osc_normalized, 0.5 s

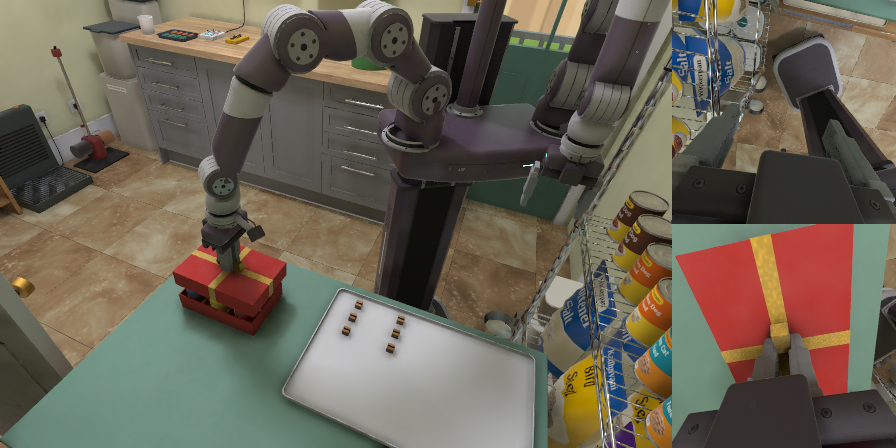R 170 -613 126, 1 -4 -100, -83 56 -3, 16. L 252 67 277, -1 0 -100, -56 -83 0, 94. Base. Camera 794 -519 738, -75 17 -64, 19 98 4

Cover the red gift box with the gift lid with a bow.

[0.004, -0.023, -0.154, -0.013, -0.004, 0.013, 1.00, 0.000, 0.000, 0.000, 0.000, 0.000, 0.000, -1.00, 0.000, 0.000, 0.000]
